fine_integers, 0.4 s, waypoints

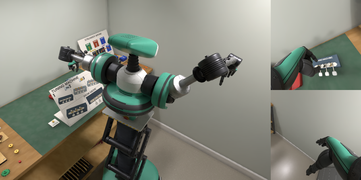R 391 -450 418, 0 0 -100, 100 0 0, 96, tips 15 -12 123, 21 106 124, 4 106 125, -13 107 122, -28 104 102. L 252 755 121, -1 -1 -100, 19 -98 1, 8, tips 15 -30 124, 15 -63 126, 6 -44 74, -10 -40 66, -21 -39 60. Base. Camera -763 -430 1092, 69 37 -62, 50 -86 5
39054,-44976,41810,-22189,-22202,23,9600,1493,-1203,12306,2111,10564,12424,394,10632,12533,-1255,10668,12163,-2816,10435,10223,25160,75472,12085,31215,2962,-135,837,1487,-3013,12432,1536,-6342,12561,645,-4360,7415,-997,-3994,6623,-2137,-3895,5972,0,0,0

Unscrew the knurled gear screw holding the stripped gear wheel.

39052,-45048,41816,-22214,-22205,-3,9600,1492,-1200,12307,2112,10562,12425,393,10631,12533,-1256,10666,12164,-2816,10434,10224,25149,75646,9991,31273,2960,-112,817,1476,-2992,12425,1504,-6309,12492,604,-4326,7462,-1000,-3997,6630,-2149,-3868,6010,11,4,-1
